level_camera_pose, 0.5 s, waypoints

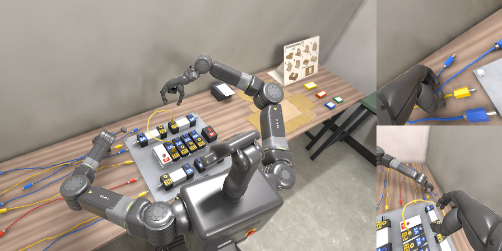R -4 711 739, -7 95 -30, -97 0 23, 44, tips 14 17 125, 24 76 125, 7 76 125, -10 40 66, -21 39 59. L -348 1064 702, 4 100 -4, 66 -5 -75, 7, tips 17 -31 106, 18 -61 107, 6 -44 74, -10 -40 66, -21 -39 59. Base. Camera 1863, 7 76 64, 100 -10 0
R499678435493595470403500523044t500500500i500500500m500500500r500500500l500500500 L413766426504600496566495425007t500500500i500500500m500500500r500500500l500500500 B500500500

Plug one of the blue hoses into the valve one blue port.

R499678435493595470403500524044l500500499 L413767425504600496565495424005t500498500i500499500m500500501r500500501l500500501
